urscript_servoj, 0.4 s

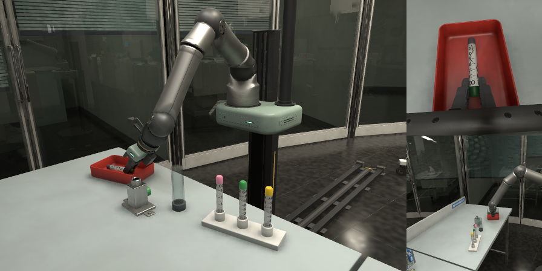R joints -21 59 -11 90 -50 42 -52, 635 -3 27, 20 -61 -76, -95 -32 1, 15. Torso joints 585. Camera 1100 844 425, -66 -69 -29, -72 70 -3
servoj([-0.3735, 1.0273, -0.1938, 1.5675, -0.8724, 0.7260, -0.9073])
rq_move(220)
set_torso([0.585])

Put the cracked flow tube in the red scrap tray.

servoj([-0.3747, 1.0392, -0.1960, 1.5628, -0.8749, 0.7190, -0.9000])
rq_move(231)
